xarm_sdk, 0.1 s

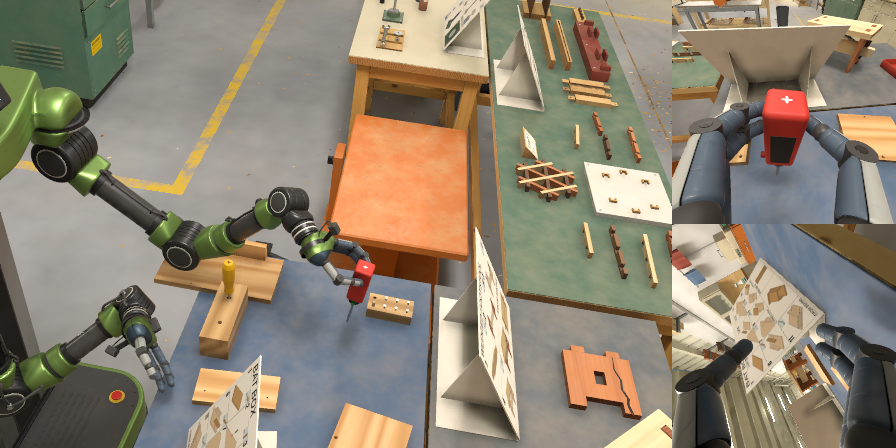R 462 -206 882, 63 -73 -26, 12 42 -90, 70, tips 0 -44 145, 12 43 147, -12 43 147. L 851 77 1028, 91 -8 -41, -13 -99 -9, 35, tips 0 27 145, 12 -26 146, -12 -26 146. Base. Camera 873 -1064 2108, -6 77 -64, 98 16 9
right.set_servo_cartesian([462.3, -205.9, 881.9, -105.9, 20.3, -145.1])
right.set_gripper_position(469)
right.move_thumb(0.0, -44.0, 145.4)
right.move_index(11.5, 42.9, 146.6)
right.move_middle(-11.5, 42.7, 146.7)
left.set_servo_cartesian([850.6, 76.6, 1028.2, -168.3, -65.2, -18.2])
left.set_gripper_position(238)
left.move_thumb(0.0, 26.9, 144.7)
left.move_index(11.5, -25.5, 145.7)
left.move_middle(-11.5, -25.5, 145.7)
base.move(0.0, 0.0, 0.0)

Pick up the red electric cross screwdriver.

right.set_servo_cartesian([462.2, -206.0, 881.5, -105.9, 20.3, -145.1])
right.set_gripper_position(471)
right.move_thumb(0.0, -44.2, 145.4)
right.move_index(11.5, 43.2, 146.6)
right.move_middle(-11.5, 43.0, 146.7)
left.set_servo_cartesian([854.9, 82.0, 1029.2, -168.6, -65.3, -16.9])
left.set_gripper_position(136)
left.move_thumb(0.0, -5.1, 132.1)
left.move_index(11.5, 2.5, 134.3)
left.move_middle(-11.5, 2.6, 134.2)
